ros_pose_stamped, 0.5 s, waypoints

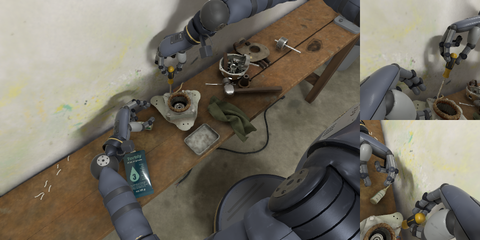R 571 85 216, 8 3 -100, 69 72 8, 15, tips 15 31 125, 24 61 125, 6 62 125, -10 41 61, -21 40 55. L 540 214 139, 0 -87 -50, -88 24 -41, 31, tips 15 -23 124, 24 -70 125, 7 -70 126, -10 -41 66, -22 -39 59. Base. Camera 137 405 783, 41 -33 -85, -66 -75 -3
right_pose: {position: {x: 0.5713, y: 0.0846, z: 0.2160}, orientation: {x: 0.370, y: 0.928, z: 0.030, w: 0.030}}
right_gripper: {position: 0.0153}
right_thumb: {thumb_x: 0.0148, thumb_y: 0.0314, thumb_z: 0.1246}
right_index: {index_x: 0.0243, index_y: 0.0614, index_z: 0.1255}
right_middle: {middle_x: 0.0057, middle_y: 0.0619, middle_z: 0.1252}
right_ring: {ring_x: -0.0097, ring_y: 0.0409, ring_z: 0.0607}
right_little: {little_x: -0.0209, little_y: 0.0401, little_z: 0.0550}
left_pose: {position: {x: 0.5401, y: 0.2141, z: 0.1389}, orientation: {x: 0.444, y: -0.743, z: 0.430, w: 0.257}}
left_gripper: {position: 0.0314}
left_thumb: {thumb_x: 0.0152, thumb_y: -0.0235, thumb_z: 0.1243}
left_index: {index_x: 0.0241, index_y: -0.0697, index_z: 0.1250}
left_middle: {middle_x: 0.0068, middle_y: -0.0701, middle_z: 0.1259}
left_ring: {ring_x: -0.0103, ring_y: -0.0405, ring_z: 0.0663}
left_little: {little_x: -0.0217, little_y: -0.0393, little_z: 0.0594}
base: {forward: 0.0000, left: 0.0000, turn_left: 0.000}

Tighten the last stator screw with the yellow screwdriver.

right_pose: {position: {x: 0.5364, y: 0.0753, z: 0.2210}, orientation: {x: 0.202, y: 0.979, z: 0.020, w: -0.007}}
right_gripper: {position: 0.0004}
right_thumb: {thumb_x: 0.0152, thumb_y: 0.0370, thumb_z: 0.1234}
right_index: {index_x: 0.0236, index_y: 0.0581, index_z: 0.1246}
right_middle: {middle_x: 0.0067, middle_y: 0.0602, middle_z: 0.1250}
right_ring: {ring_x: -0.0098, ring_y: 0.0410, ring_z: 0.0604}
right_little: {little_x: -0.0204, little_y: 0.0401, little_z: 0.0549}
left_pose: {position: {x: 0.5063, y: 0.2438, z: 0.1289}, orientation: {x: 0.392, y: -0.838, z: 0.350, w: 0.146}}
left_gripper: {position: 0.0313}
left_thumb: {thumb_x: 0.0145, thumb_y: -0.0235, thumb_z: 0.1243}
left_middle: {middle_x: 0.0068, middle_y: -0.0702, middle_z: 0.1259}
left_ring: {ring_x: -0.0104, ring_y: -0.0405, ring_z: 0.0659}
left_little: {little_x: -0.0214, little_y: -0.0393, little_z: 0.0591}
base: {forward: 0.0000, left: 0.0001, turn_left: 0.001}
